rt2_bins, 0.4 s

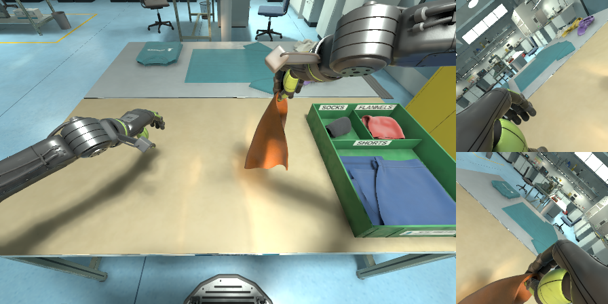R 494 -125 1172, 19 4 -98, 96 19 20, 0, tips 16 48 121, 20 58 126, 4 54 124, -13 50 122, -27 53 109. L 519 223 1018, 33 -8 -94, -91 24 -34, 50, tips 15 -15 125, 21 -79 125, 4 -80 126, -13 -80 121, -27 -82 109. Base. Head 0 50. Camera 100 1 1439, 64 0 -77, 0 -100 0

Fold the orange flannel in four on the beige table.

0 129 129 129 128 128 125 255 128 128 128 128 128 128 128 128 128 128 128 128 128 128 128 127 125 129 122 128 129 123 128 128 128 128 128 128 128 128 128 128 128 128 128 128 128 128 128 128 128 128
